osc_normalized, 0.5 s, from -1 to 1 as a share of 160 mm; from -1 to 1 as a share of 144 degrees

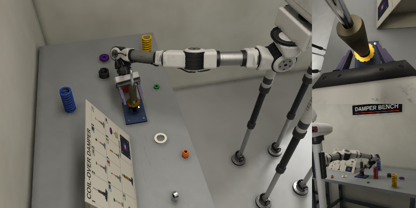R 849 -147 863, -6 77 -64, 100 7 0, 72. Base. Camera 1057 861 1937, -20 -65 -73, -95 30 0

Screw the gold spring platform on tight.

[-0.003, 0.004, 0.000, -0.001, 0.001, 0.014, 0.10, 0.000, 0.000, 0.000]
